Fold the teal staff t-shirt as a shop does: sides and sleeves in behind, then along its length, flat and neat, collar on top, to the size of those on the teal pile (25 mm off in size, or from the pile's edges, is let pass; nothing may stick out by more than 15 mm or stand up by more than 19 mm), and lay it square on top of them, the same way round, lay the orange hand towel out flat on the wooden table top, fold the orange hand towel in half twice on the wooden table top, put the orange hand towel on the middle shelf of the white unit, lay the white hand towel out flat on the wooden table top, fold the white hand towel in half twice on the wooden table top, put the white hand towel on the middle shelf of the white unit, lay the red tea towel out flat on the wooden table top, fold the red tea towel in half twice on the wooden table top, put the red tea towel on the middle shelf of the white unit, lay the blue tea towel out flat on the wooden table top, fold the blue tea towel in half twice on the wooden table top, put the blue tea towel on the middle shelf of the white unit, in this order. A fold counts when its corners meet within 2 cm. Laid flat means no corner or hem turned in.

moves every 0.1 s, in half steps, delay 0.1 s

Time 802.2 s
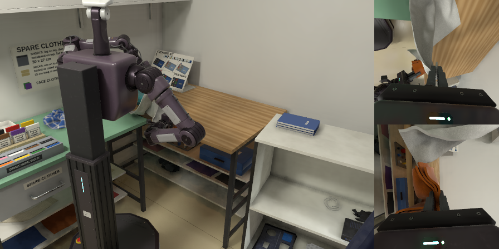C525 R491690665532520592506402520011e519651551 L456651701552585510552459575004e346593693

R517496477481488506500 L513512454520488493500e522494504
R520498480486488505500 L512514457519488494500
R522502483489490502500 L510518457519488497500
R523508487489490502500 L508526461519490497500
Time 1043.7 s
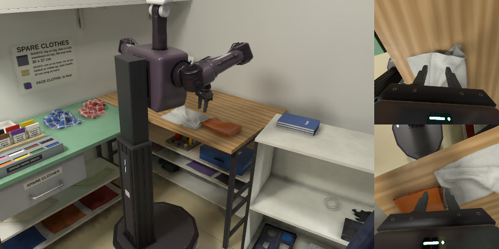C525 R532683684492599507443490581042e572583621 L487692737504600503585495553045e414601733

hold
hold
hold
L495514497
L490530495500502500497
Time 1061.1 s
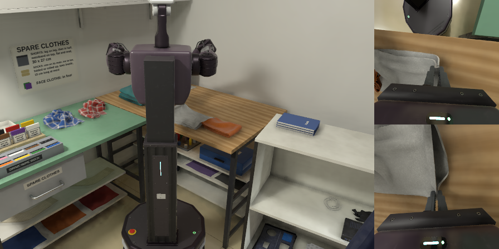C525 R503700752512599490423516561005e540596713 L478700719513599491423516561011e402603711

R522472491504500504500 L512472484502502506500
R522472491505502506500 L512474484504500507500
R523470490507502507500 L514472482505500509500
R525470489507500507500 L515472481506500510500
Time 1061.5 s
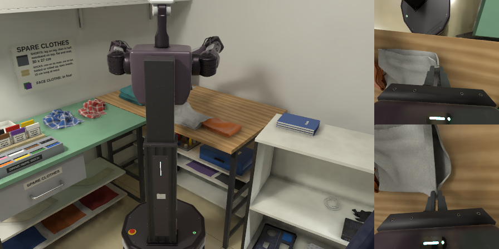C525 R507695750508599493422511562005e551591710 L481695717509599494422511562011e407600712

R525470489507500507500 L514472480506500510500
R522474491508500506500 L511476482504500507500
R517480495507500505500 L505484485502500506500
L499492490
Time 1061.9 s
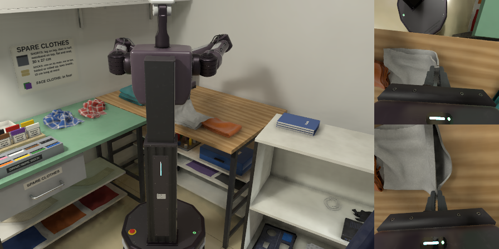C525 R511690747502600497422504562005e561588706 L485690714504600499422504562011e413596712

R504496502 L496498493
hold
hold
R506496500503502500500 L499500493500502503500e516486500
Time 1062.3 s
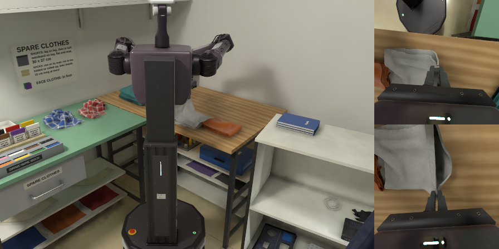C525 R511690747502600497422503562005e561587706 L485690714503600499422503562011e413596713

R507496499504502502500 L502498493501502504500e518478500
R509494495505500503500 L506494492502500506500e528480499
R509492492507500505500 L508494491504498507500e531482499
R507494493507500505500 L506494495504500507500e528486499
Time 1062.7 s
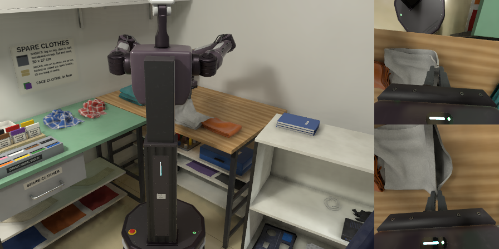C525 R512689746499600500422499562005e566587704 L487689713500600502422499562011e419591712

R505496493504500504500 L504496496
R502496496 L500498497500500503500
hold
hold
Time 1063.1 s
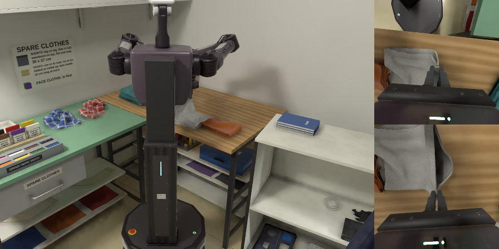C525 R513688745497600502422497562005e568587703 L487688713497600502422496562011e421590712

hold
B499499501
B494493501
B485482500
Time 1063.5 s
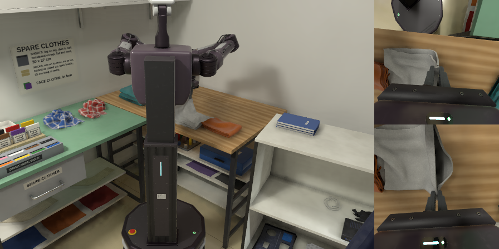C525 R513688745498600502422497562005e569587702 L488688713498600502422497562011e422590711

B475471500
B468464500
B466461500
B469463500
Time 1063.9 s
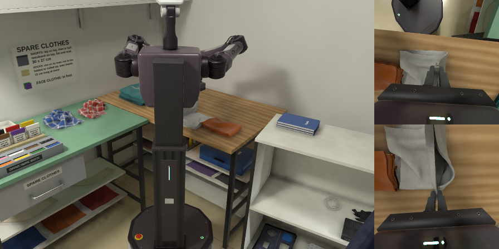C525 R529688731497600502422496562005e584587689 L503688699497600502422496562011e437590699

B475471500
B484482500
hold
hold
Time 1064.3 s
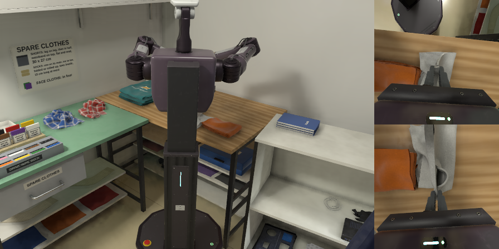C525 R538688724497600502422496562005e592587682 L512688692497600502422496562011e445590691

hold
hold
hold
hold
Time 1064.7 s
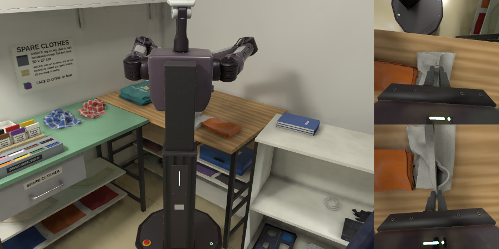C525 R537688724497600502422497562005e592587682 L511688692497600502422497562011e445590691

hold
hold
hold
hold
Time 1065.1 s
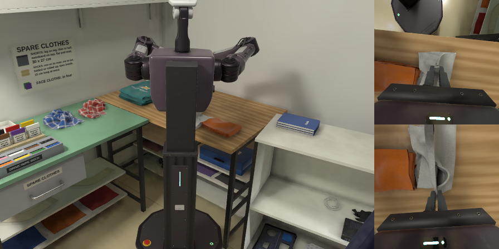C525 R537688724497600502422497562005e592587682 L511688692497600502422497562011e446590691

hold
hold
L500498497e499510501
Le493526504
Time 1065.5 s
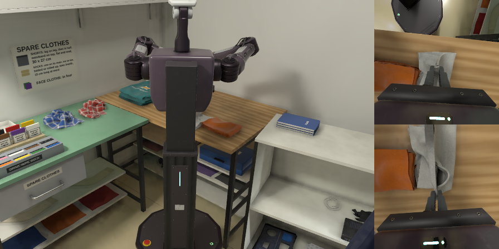C525 R537688724497600502422497562005e592587682 L512688692497600502422497562011e446591691

Le488538505
R500502497 L499502496501500501500
R506508492503500503500 L505508493503500503500
R512514487505502506500 L510516491505502506500
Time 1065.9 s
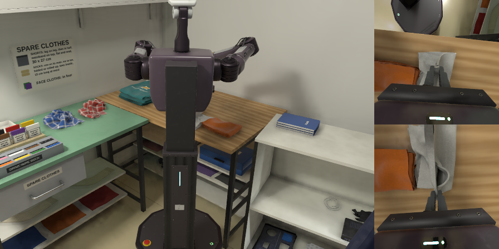C525 R538689724497600503422496562005e594587681 L512689692496600503422495562011e446596692

R518522484508502509500 L516522488508502509500
R522526483509502510500 L519526486509502510500e557502495
R519526483509502510500 L519526486509500510500e560506492
R518526484509502510500 L518524487508500509500
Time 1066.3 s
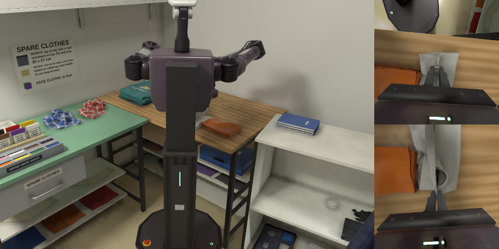C525 R542695721490599509423486563005e603591676 L517695689489599509423486562011e457598691

R516526485508502509500 L515526487508502509500
R516526485508502509500 L513526488507502507500
R515522487508500509500 L513524488507502507500
R514522485507502507500e530528473 L513522488507502507500
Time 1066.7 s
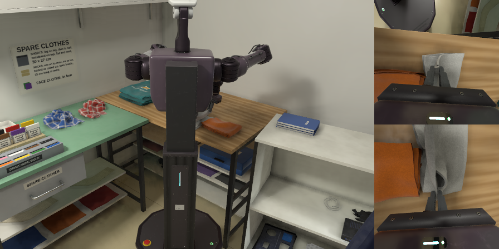C525 R546701718483597514425478562005e611595670 L520701687483597514425478563011e468601688

R512520487507502507500e527530473 L510522491507502507500
R510518491507502507500e520526480 L507520493505502506500
R505518493504500504500 L503516495504500504500
R502512496 L502510496
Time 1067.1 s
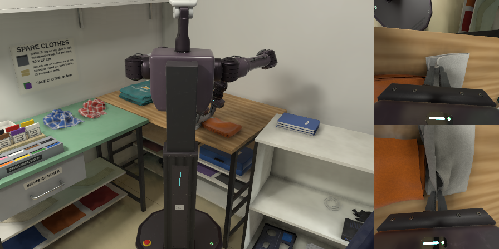C525 R549706716478596518427472562005e615600665 L523706686478596518427471562011e475604686

R500508497501500501500 L497510497503500500500e506516498
R499504499 Le500518500
L497500497
hold
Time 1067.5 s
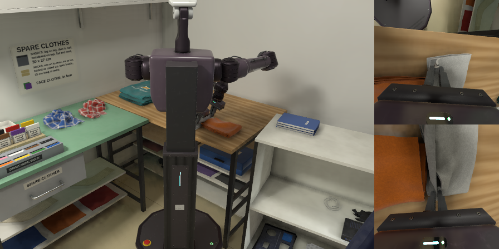C525 R549707716478596519427471562005e616601664 L522707686478596519427471562011e475606686

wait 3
R496498498 L497500497
R495498497 L495500497
hold
hold
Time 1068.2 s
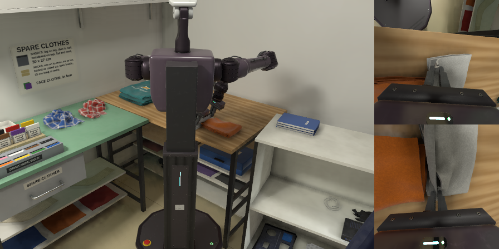C525 R549707716478596519427471562005e616602664 L522707685478596519427471562011e475606686

hold
R499498499500500500519 L499498499500500500514
R499496499 L499496499500500500513
hold
L499498496
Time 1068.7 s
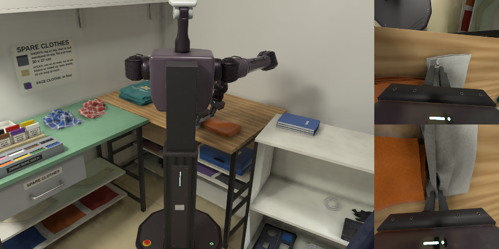C525 R549706716478596519427471562022e616601664 L522706686478596519427471562024e475606686

R502498496 L502498493
R505496493 L506498492499500499500
R509492489500500497500 L509494489497500497500
R509490486499500496500 L512490487497500497500
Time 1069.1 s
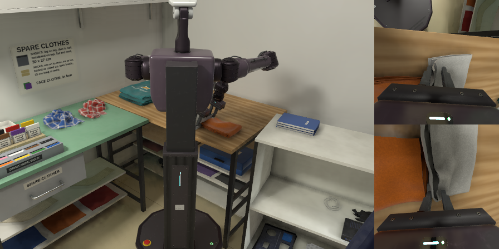C525 R550705714479596518427472562024e617601663 L524706684479596518427473562024e475606686

R511488488496500496500 L511486488497500497500
R511484488496500496503 L509484489497500497503
R509478489496500496500 L509480489496500496500e503478500
R508474491496500496506 L509474489496500496506e503464500
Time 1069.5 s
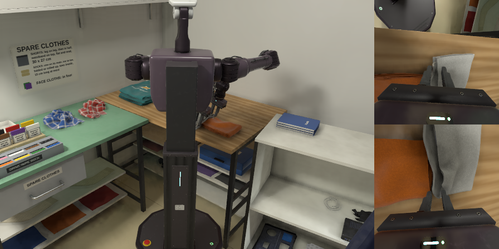C525 R553702712482597516426476563024e618599662 L527702682482597515426476563029e475604685

R505470493495500494500e499494501 L506470492496500493500e493468504
R500466494493500493514e489480512 L502466493495500491508e480466507
R491462502492500491500e477470526 L491462502492500491500e473456508
R484456509494500490508e470472532 L484458509492500491508e463452509
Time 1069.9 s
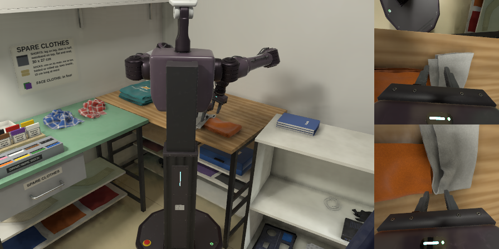C525 R553695712486598511425482564038e616595664 L527696681487598512425482564038e472595687

R475452517492500488500 L474452515492500491500e447458512
R470452521491500490504 L468450518492500491504e438464512
R470456521493500493500 L471458518493500493500e444464507
R479468516495500494500 L478468514495500494500e460464500
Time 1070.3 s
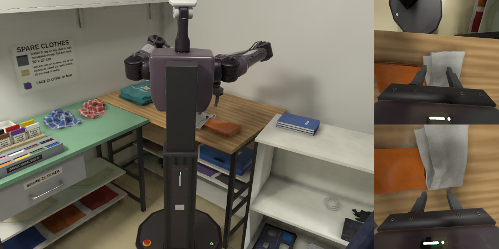C525 R547686716494600506424491565050e607589672 L521686685494600506424491565050e459586689

R490482506 L487482506e482476497
hold
R500498497
hold
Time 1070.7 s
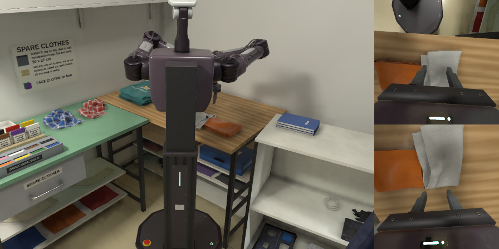C525 R546683717495600504424493565050e605588673 L520683686494600505424493565050e457583688

L499500496499500499493
R500498497 L508508491
R506498495 L520518480499500499480
R512500492 L533528471497500497500
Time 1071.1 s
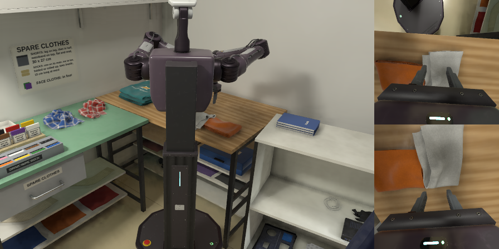C525 R547683717495600505424493565050e606588673 L523686684496600504424494565046e459585689

R515500490 L542534463496500496468
R513498491 L540536464
R510498494 L532536469499500496484
R507498493 L521536479498500494500
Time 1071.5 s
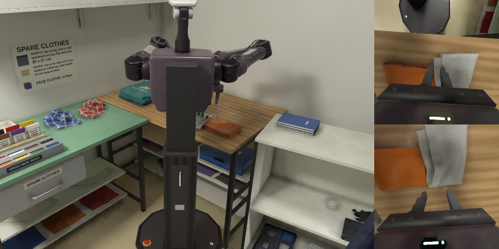C525 R550683716495600505424493565050e608588670 L531694677498600502424497565007e467592688

R503498495 L513534488498500494500
R502498496 L508532491
R503498497 L503532495e504538502
R503498497 L503530497500500500500e503540503
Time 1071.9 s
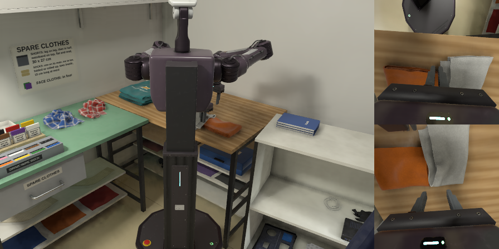C525 R552683715495600505424493565050e609588670 L533702676500600500424500565007e469598688

L502530496500500500503e503542500
R500498497 L502528496500500500503e501540499
R502498496 L500528497500500500493e499544499
L499526499e496534498
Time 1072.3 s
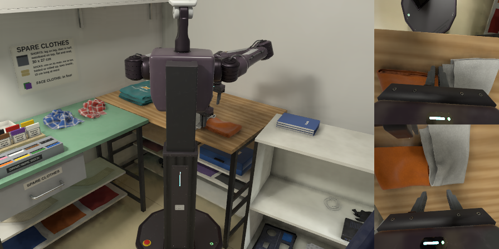C525 R552684715495600505424493565050e610588669 L534709675500600500424500565001e469608688

L499524499
L499520499
L500514497e500522497
L496506498e492522499
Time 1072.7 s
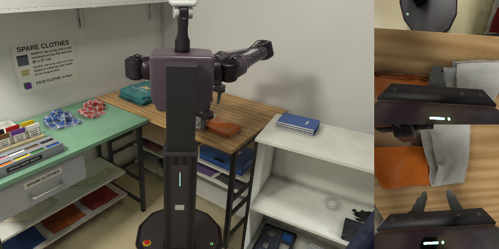C525 R552684715495600505424493565050e610588669 L534713675500600500424500565000e469612687

L493500501e490516501
L489498502
L487500501
L487500501
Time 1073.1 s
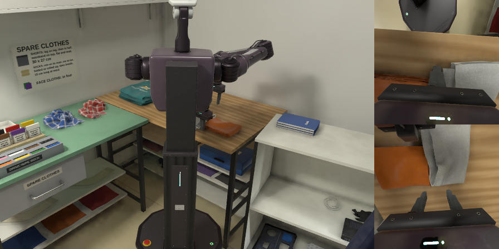C525 R552684715495600505424493565050e610588669 L532713676500600500424500565000e466614688

L486498502
L486498505
L487498503
L486498502
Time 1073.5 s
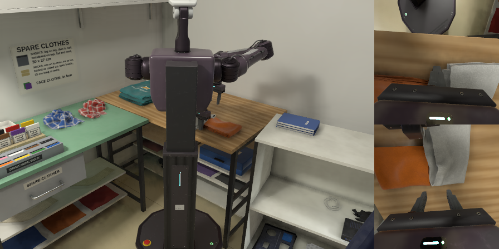C525 R552683715495600505424493565050e610588669 L530713677500600500424500565000e464614689

L486498502
L487500503
L487500503
L489498502
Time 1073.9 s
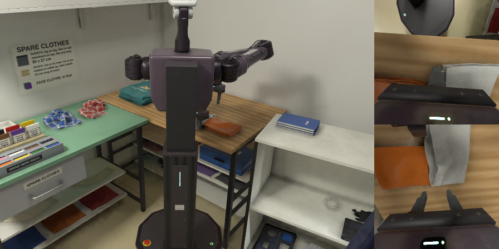C525 R552683715495600505424493565050e610588669 L527713678500600500424500565000e461614689

L492498499
hold
hold
hold
L499494499
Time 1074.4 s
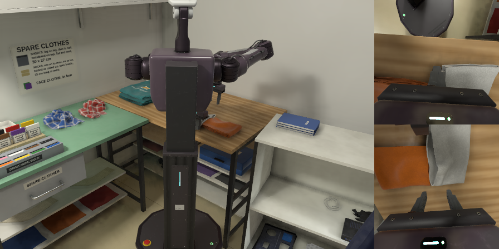C525 R552683715495600505424493565050e610588669 L527713678500600500424500565000e461614689

L500490497
L499482496
L499476496
L500472497
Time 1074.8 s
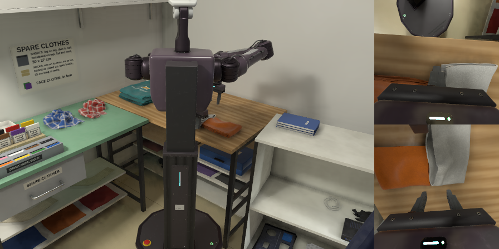C525 R552683715495600505424493565050e610588669 L527710678500600500424500565000e460612690

L500470497
L499468499
L499466499500500500516
L500462500e501476501
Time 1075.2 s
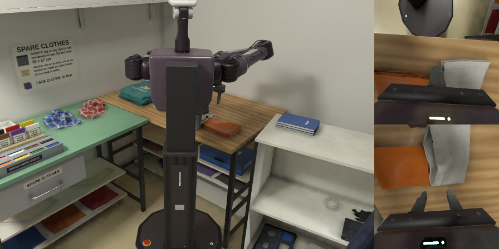C525 R552683715495600505424493565050e610588669 L527703678500600500424500565000e459609690

L502460506500500500532e507460502
L504456510e504448502
L505456514500500500540e504446499
L505460514e501462499
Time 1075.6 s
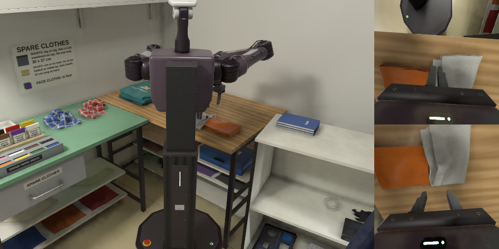C525 R552683715495600505424493565050e610588669 L528692681500600500424500565026e460598690

L502472511e501478499
L500484506
R499498499
hold
